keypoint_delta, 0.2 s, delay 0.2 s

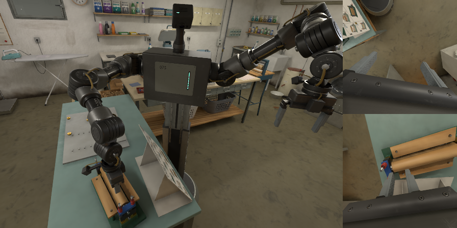R -200 625 432, 0 100 0, -58 0 82, 28. L 442 312 469, 0 100 0, 98 0 -21, 110. Base. Camera 1668, 2 52 85, 100 -5 0

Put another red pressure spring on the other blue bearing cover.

R448502612497500498506500504 L498500500501499501501499501 B500500500
